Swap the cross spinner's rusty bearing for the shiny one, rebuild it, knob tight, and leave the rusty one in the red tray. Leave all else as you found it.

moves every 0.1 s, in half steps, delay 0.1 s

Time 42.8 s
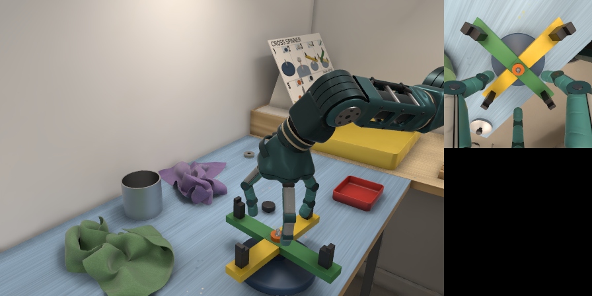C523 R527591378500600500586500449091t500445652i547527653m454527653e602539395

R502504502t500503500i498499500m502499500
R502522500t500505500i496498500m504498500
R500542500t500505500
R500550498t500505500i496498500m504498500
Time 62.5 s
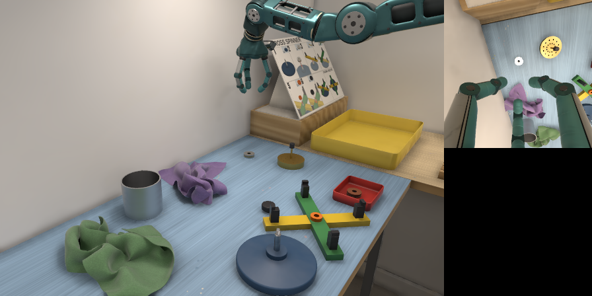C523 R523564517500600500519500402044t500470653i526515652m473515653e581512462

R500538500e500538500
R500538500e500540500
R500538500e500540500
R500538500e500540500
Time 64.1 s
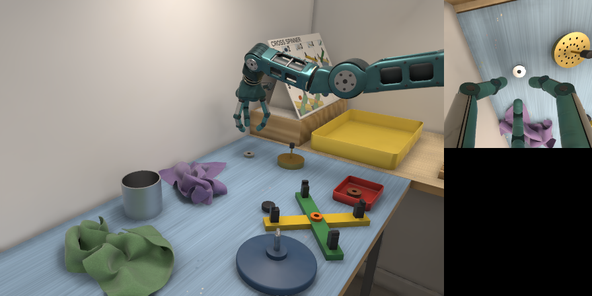C523 R523596517500600500519500402044t500470653i526515652m473515653e581545462

R500542500e500542500
R500542500e500544500
R500544500e500544500
R500538500e500542500
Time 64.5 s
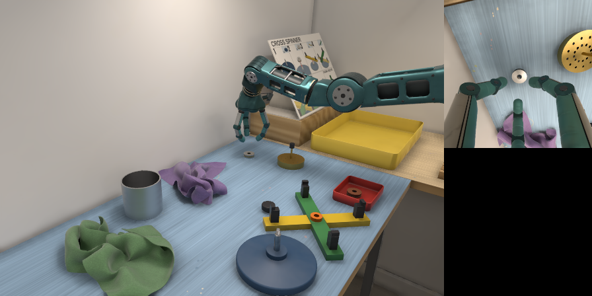C523 R523605517500600500519500402044t500470653i526515652m473515653e581554462

R500532500e500540500
R500522500e500530500
R500512500e500516500
hold
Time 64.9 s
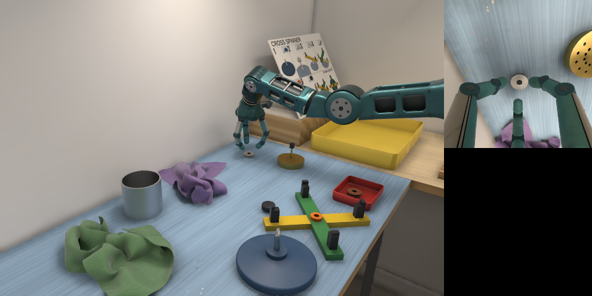C523 R523612517500600500519500402044t500470653i526515652m473515653e580562462

hold
hold
hold
R500516498t500496500i504502500m496502500
R503530496t500494500i505503500m495503500
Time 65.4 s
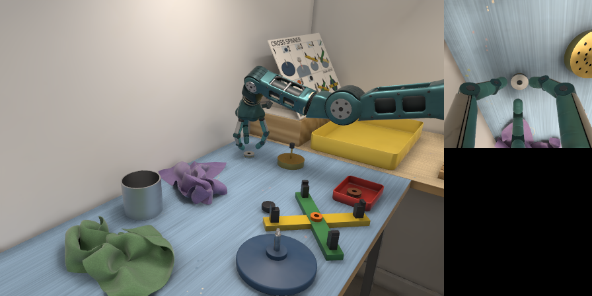C523 R523612517500600500519500402045t500469653i526515652m473515653e580562463

R503534494
R501528496500498500500
R500520498
R500516498
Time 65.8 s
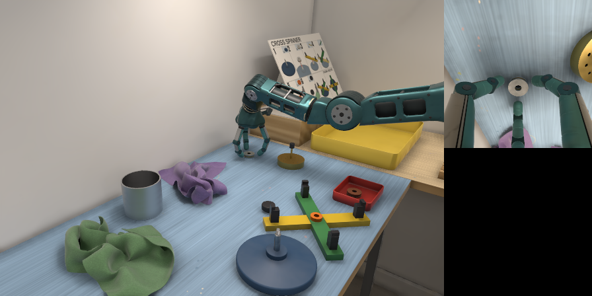C523 R523618516500600500520500402056t500464653i531518652m469518653e581566462

hold
R500502500
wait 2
Rt500506500i495497500m505497500
Rt500512500i491495500m510494500
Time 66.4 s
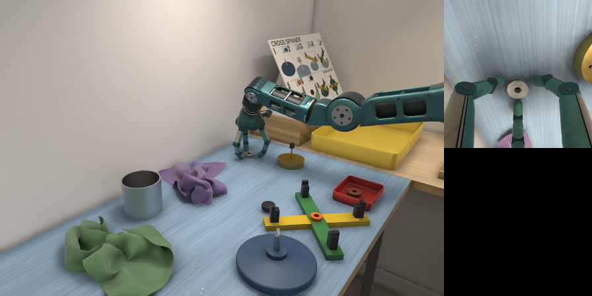C523 R523619516500600500520500402056t500464653i531518652m469518652e581566462

Rt500513500i490494500m510494500
Rt500513500i490494500m511494500
Rt500513500i490494500m511494500
Rt500502498i497498498m503498498
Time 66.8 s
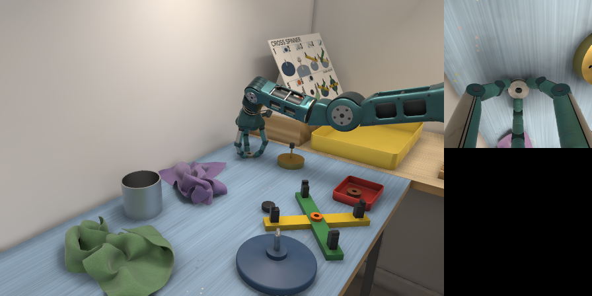C523 R523619516500600500520500402033t500477654i522513653m478513654e581566462

Rt500506496i492496495m508495495
Rt500510494i488493493m513493493
Ri487493494m513493494
hold
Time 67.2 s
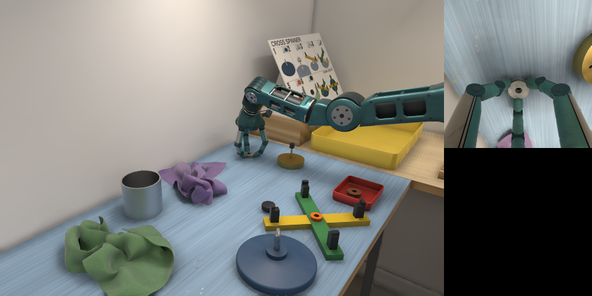C523 R523619516500600500520500402032t500477653i522512652m479512653e581566462

hold
R500500500
R500494500e500490500
R500484500e500480500
R500472500e500470500
R500464500e500464500
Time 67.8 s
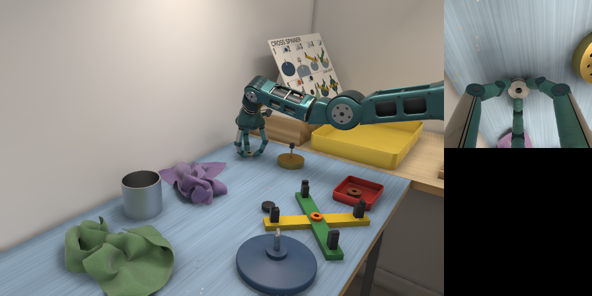C523 R523618516500600500520500402032t500477653i522512652m479512652e581565462

R500456500e500458500
R500450500e500454500
R500442500e500450500
R500442500e500450502
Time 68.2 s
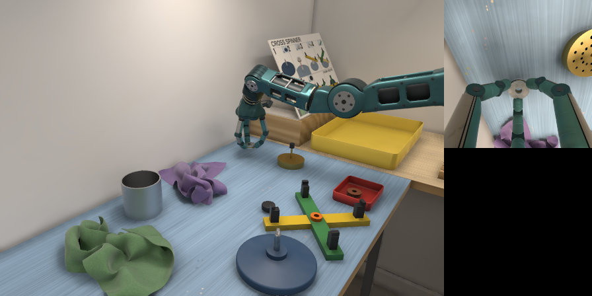C523 R523609516500600500520500402032t500477653i522512652m479512652e581556462

R500450500e500454502
R502456500e500456500
R502458500e500456500
R500452500e500452500
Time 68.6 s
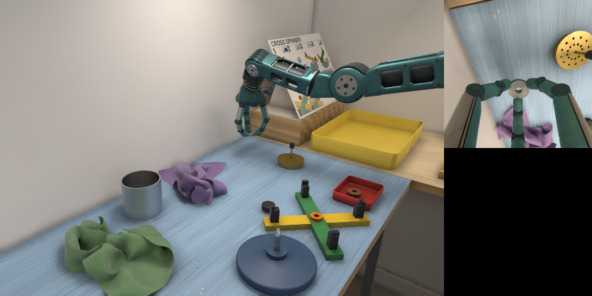C523 R523598516500600500520500402032t500477653i522512652m479512652e581546462

R500450500e500452500
R500454498e500452500
R500452498e500454500
R500452500e500452500
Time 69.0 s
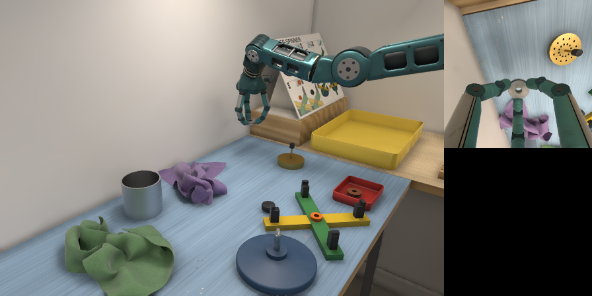C523 R523588516500600500520500402032t500477653i522512652m479512652e581537462

R500450500e500450502
R500454500e500452502
R500456500e500454500
R500454500e500454500
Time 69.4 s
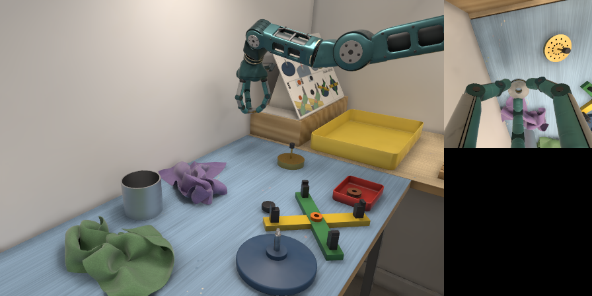C523 R523580516500600500520500402032t500477653i522512652m479512652e581526462

R500452500e500454500
R500454500e500454500
R502454500e500454500
R502454500e500454500
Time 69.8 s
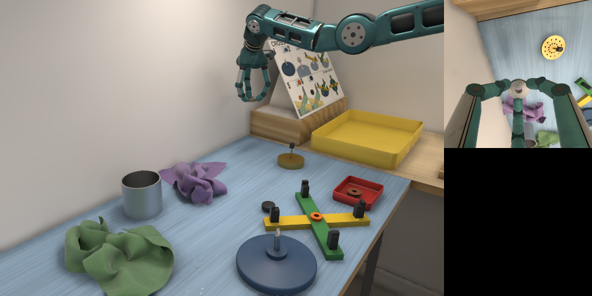C523 R523569516500600500520500402032t500477653i522512652m479512652e581517462

R500452500e500452500
R500454500e500452500
R500454500e500452500
R500456498e500454500
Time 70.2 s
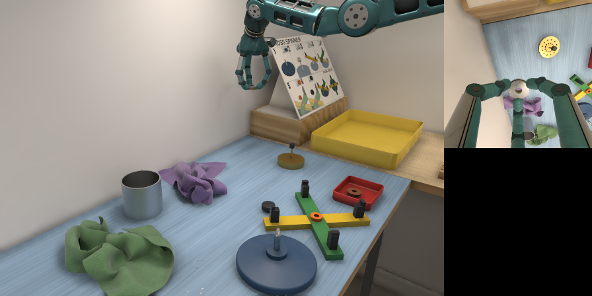C523 R523559516500600500520500402032t500477653i522512652m479512652e581507462

R500460498e500454500
R500468500e500460500
R500478500e500472500
R500486500
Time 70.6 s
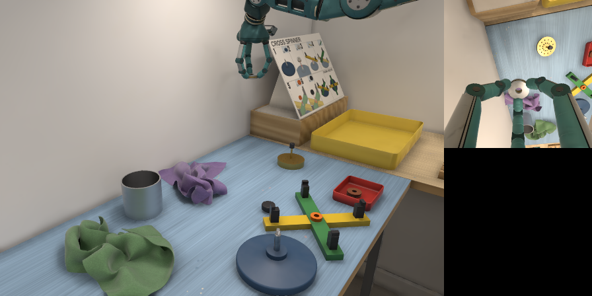C523 R523551516500600500520500402032t500477653i522512652m479512652e581498462

hold
R500498500
hold
hold
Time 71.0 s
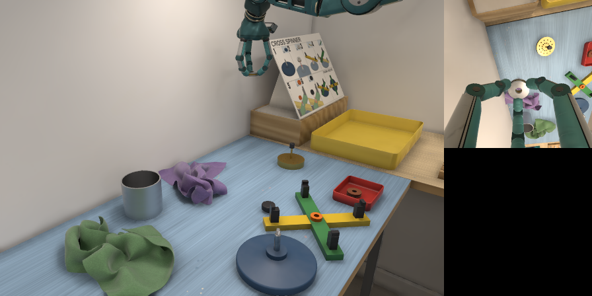C523 R523550516500600500520500402032t500477653i522512652m479512652e581496462

R502502486500496500500
R502508470500492500500
R503514452500490500500
R502518442500490500500
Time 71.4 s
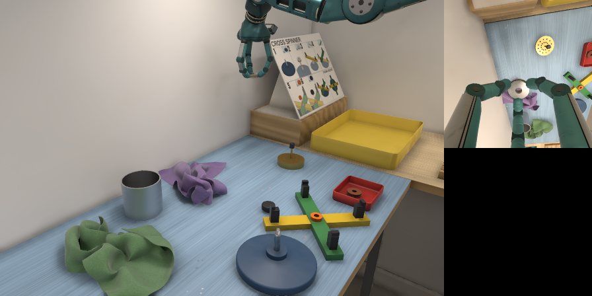C523 R524551512500600500524500403032t500477653i522512652m479512652e582501460

R502524426498488500500
R504528414498486500500
R505532404500484500500
R506534398500484498500
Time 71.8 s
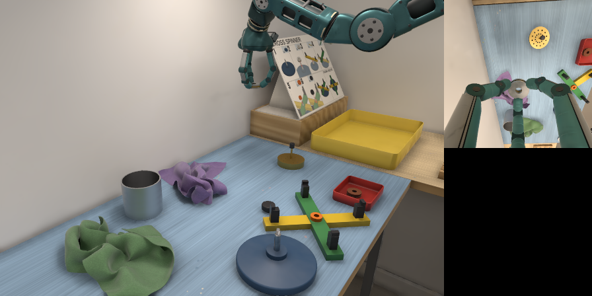C523 R524555499499600500531500405032t500477653i522512652m479512652e585515451

R504534398500484498500
R504532398498484500500
R504534396498482500500
R504534396498482500500
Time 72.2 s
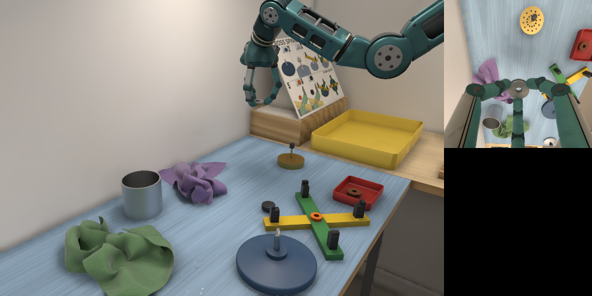C523 R524563474500600500544500410032t500477653i522512652m479512652e590528439

R504534396500482498500
R504534398500482500500
R504534396498480500500
R504534398498480500500
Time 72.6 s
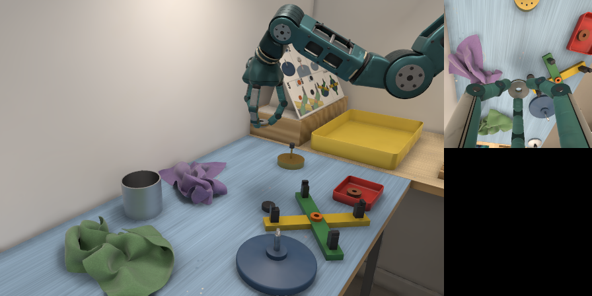C523 R525571452500600500555500417032t500477653i522512652m479512652e595535427

R504534398498480500500
R506534398500482500500
R506534396500482500500
R504532396500482500500
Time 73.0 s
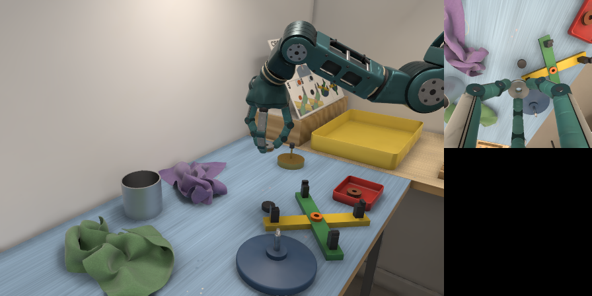C523 R526578431500600500566500425032t500477653i522512652m479512652e600540418

R504534396498482500500
R504534398498482500500
R503534402498484500500
R505530406500484500500
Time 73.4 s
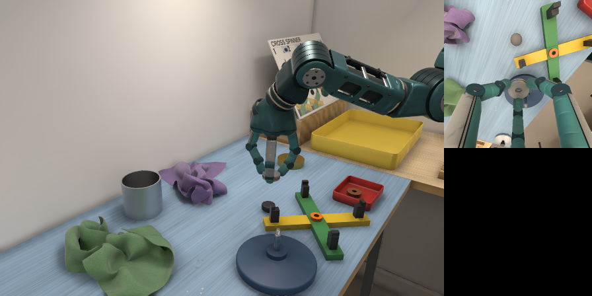C523 R526585409500600500576500435032t500477653i522512652m479512652e603542409

R504526416500484500500
R504524424498486500500
R503520436498486502500
R501518446500488502500
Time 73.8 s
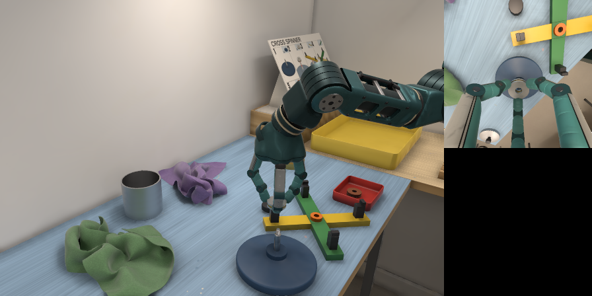C523 R527591392501600500582499443032t500477653i522512652m479512652e604541402

R502516458500490500500
R500512470498492500500
R500508484498494500500i488494495m513494494
hold
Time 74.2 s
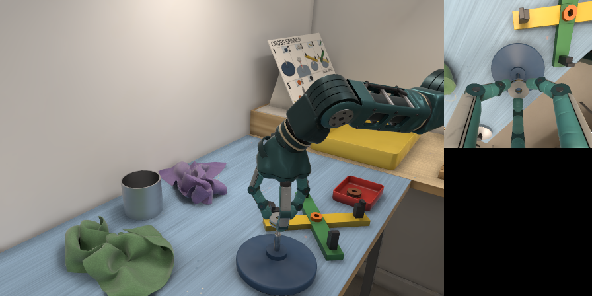C523 R527594383500600500586500449032t500477653i522512652m479512652e604540398

hold
hold
R500506502
R500512502500500502500i487494495m513494495
R500516502i487494495m513494495
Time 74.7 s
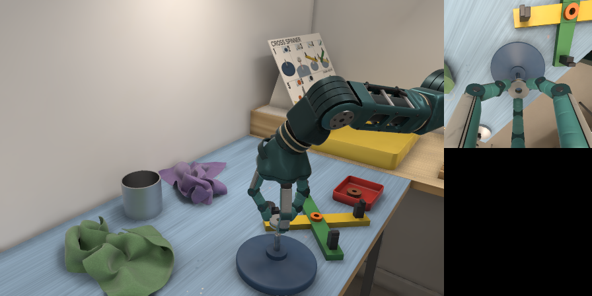C523 R527595383500600500586500450032t500477653i522512652m479512652e604540398

R500518500i487494495m513494495
R500518500i488494495m513494494
R500518500i488494495m513494494
R500520500i488494495m513494494
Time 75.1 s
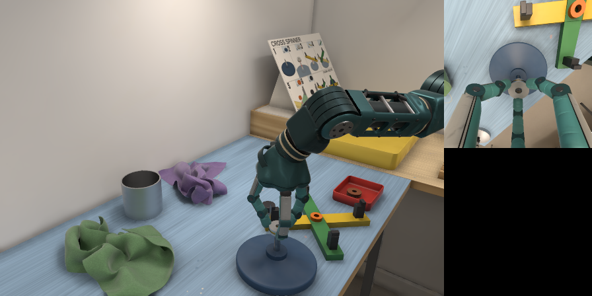C523 R527599383500600500586500450032t500477653i522512652m479512652e604541399

R500522500i487494495m513494495
R500528500i487494495m513494495
R500530500i487494495m513494495
R500528500i488494495m513494494
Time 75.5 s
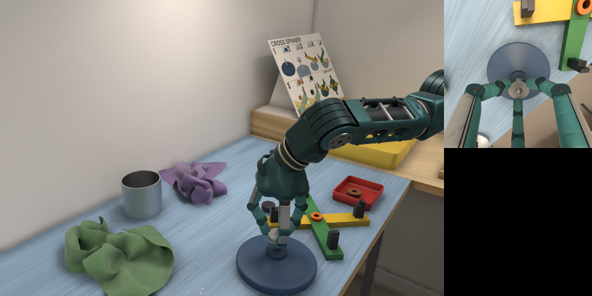C523 R527604383500600500586500450032t500477653i522512652m479512652e604541398

R502524500i487494494m513494494
R502516500i487494494m513494494
R500510500i487494495m513494495
Ri488494495m513494495
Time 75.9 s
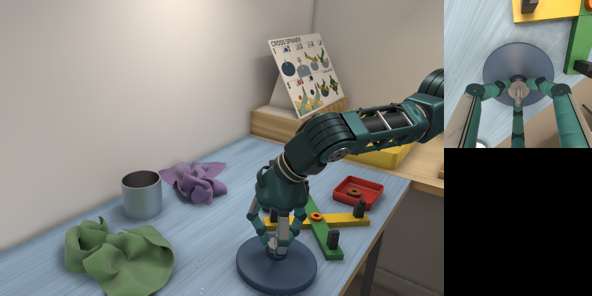C523 R527609383500600500586500450032t500477653i521512652m479512652e603540398

Ri488494495m513494495
Ri488494495m513494494
Ri488494495m513494494
Rt500507497i491495496m510496496
Rt500502499i497498499m503498499
R502498500t500499500i501500500m499500500
Rt500499500m499501500
R500498500t500498500i501501500m499501500
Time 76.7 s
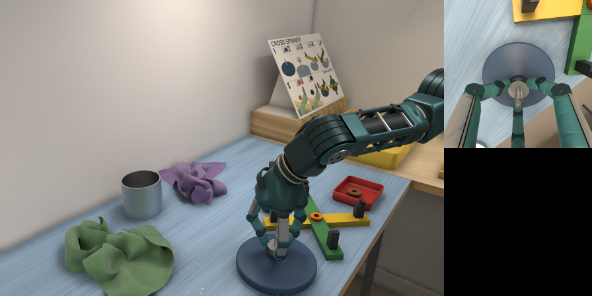C523 R527609383499600500586500450033t500476653i522513652m478513653e603540398

Rt500498500i502501500m498501500
R500496500t500494500i505503500m496503500
R500484500t500489500i509505500m491505500
R500468500t500485500i513507500m487507500
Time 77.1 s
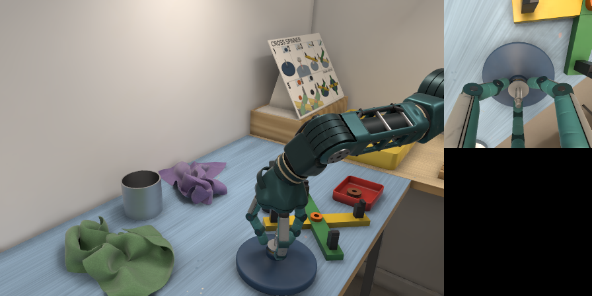C523 R527609383499600500586500450040t500472653i525514653m475514653e603540398

R500448500t500484500i515509500m485509500
R503438505t500483500i516509500m484509500
R517442527500502500500
R535456555500506498500i506503500
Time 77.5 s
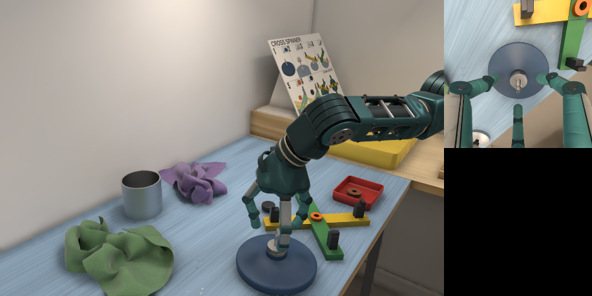C523 R527599384499600499586500450079t500453653i541524653m459524653e605541399

R548474575500508498500
R553488584500508498500
R555504586500510498500
R555516584500510498500
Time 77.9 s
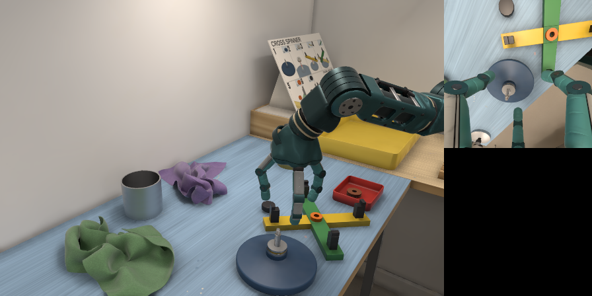C523 R536593397499600499584500446091t500447653i547527653m453527653e614547406

R550526576502510500500
R545532569502510500500
R538532560500510498500
R530530548500510498500
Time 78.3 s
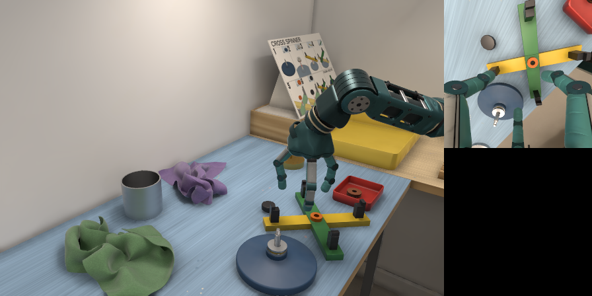C523 R546596412499600500580500440091t500447653i547527653m453527653e625552412

R521528535502508500500
R515524522502506500500
R509514509
R502506502500502500500
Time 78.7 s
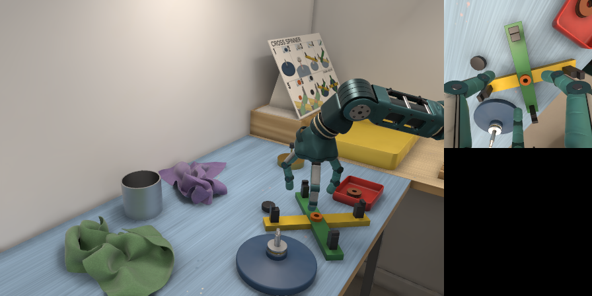C523 R552603421500600500576500435091t500447653i547527653m453527653e631553414

hold
hold
R498522502t500502500i498499500m502499500
R498542502t500505500i496498500m504498500
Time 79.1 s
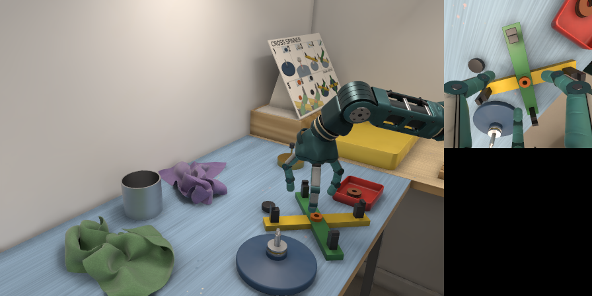C523 R552604421500600500575500434091t500447653i547527653m453527653e631554415

R500550500
R500544500t500505500i496498500m504498500
R500538500t500505500i496498500m504498500
R498532500t500505500i496497500m504497500
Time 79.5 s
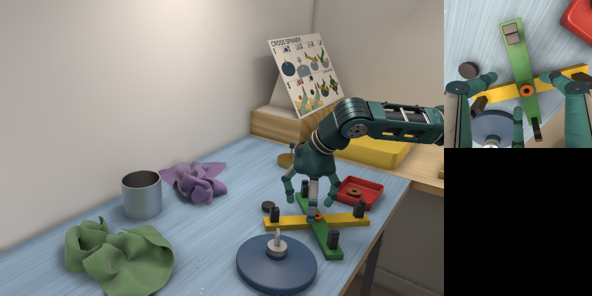C523 R552613422500600500575500434082t500452653i543525653m457525653e631554415

R498524500t500506500i496497500m504497500
R500516500t500506500i495497500m505497500
R502508500t500506500i495497500m505497500
R502502498t500506500i495497500m505497500
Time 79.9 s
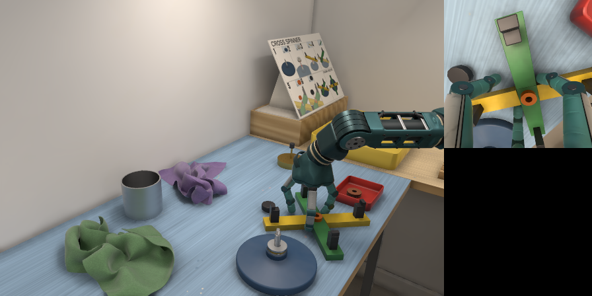C523 R552618422500600500576500434070t500459653i538522653m462522653e631553415

Rt500507499i499499499m500500499
Rt500507499
Rt500506500
Rt500505500
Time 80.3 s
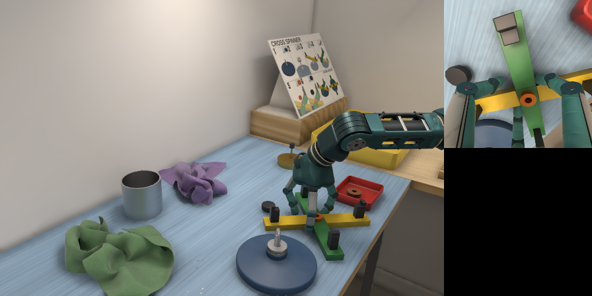C523 R552619421500600500575500434062t500467652i536521652m463521652e631553415

Rt500505500
Rt500505500i500500501
Rt500505500
Rt500505500
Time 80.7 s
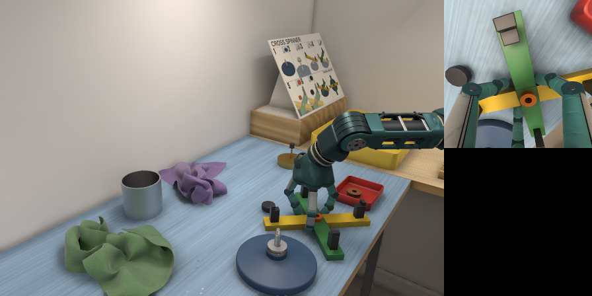C523 R552619421500600500575500434058t500474652i536521652m463522652e631553415

Rt500505500
Rt500505500i500500499
Rt500505500
Rt500505500
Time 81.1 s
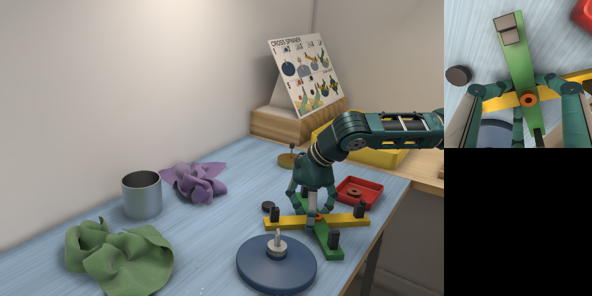C523 R552619421500600500576500434054t500480653i537521653m463522652e631553415

Rt500505500
Rt500505500
Rt500505500
Rt500506497i492495499m508495499
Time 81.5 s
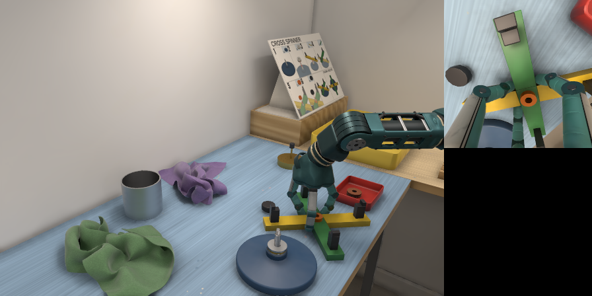C523 R552619421500600500576500434051t500485653i537521652m463522652e631553415

Rt500512493i482490495m517490496
Rt500517489i475485491m524486492
hold
Ri477487492
Rt500516491
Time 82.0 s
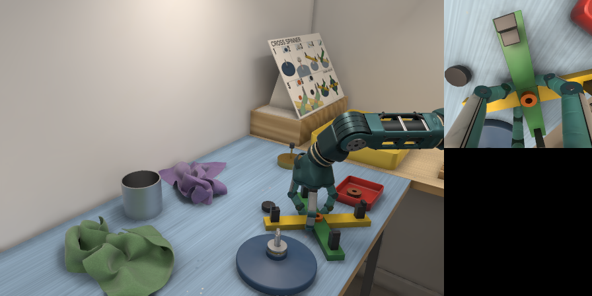C523 R552619421500600500576500434045t500488652i535520652m465520652e631553415

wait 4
R500496500
hold
hold
hold
R500488500
R502476500
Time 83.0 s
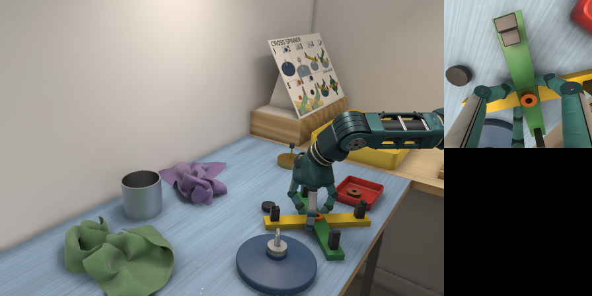C523 R552619421500600500576500434045t500488652i535520652m465520652e631553415

R502464500
R500454500500498500500
R498434498500492500500
R495418493500484500500
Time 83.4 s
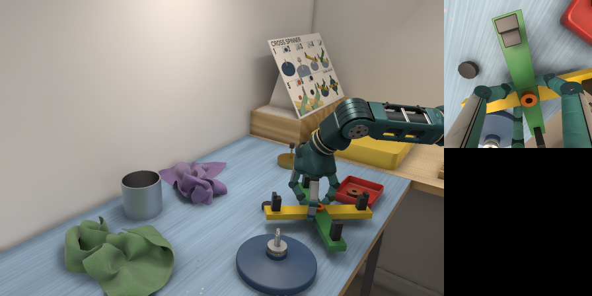C523 R552611421500600500576500435045t500488652i535520652m465520652e632554415

R485410480500478498500
R469416459500474498500t500515492i478486492
R448444436500470500500i478486492
R435478418498468500500i478486492
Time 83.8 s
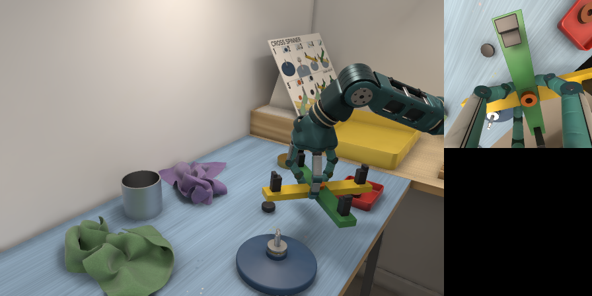C523 R548593416500600500586500449045t500488652i535520652m465520652e628553414

R431496412498466498500i478485492
R433498414500466500500i478485492
R440498421500468500500i478485492
R449498432498468500500i478485492
